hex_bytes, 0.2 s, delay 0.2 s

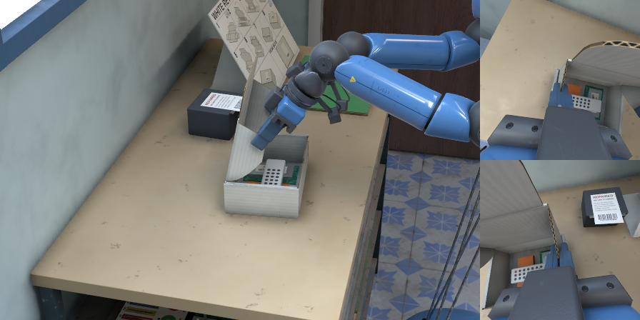R 56 825 1596, -74 65 14, 19 1 98, 6. L 23 801 1398, -59 81 7, 11 -1 99, 2. Base. Camera 976, -1 52 86, 100 2 0

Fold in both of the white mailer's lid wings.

74E8067FA8049C680EFE972D7FC80B7E69CA7F5FFF800800800
